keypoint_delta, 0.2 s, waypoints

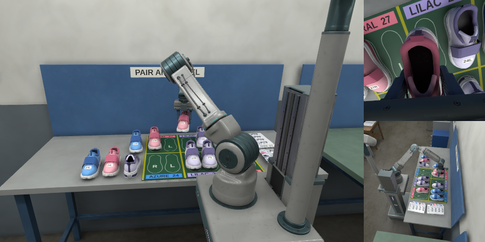R 18 441 1210, 0 100 -1, 99 0 -12, 52. Base. Camera 585, 0 34 94, 100 -1 0

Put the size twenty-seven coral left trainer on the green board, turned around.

R442509508510499487483501514
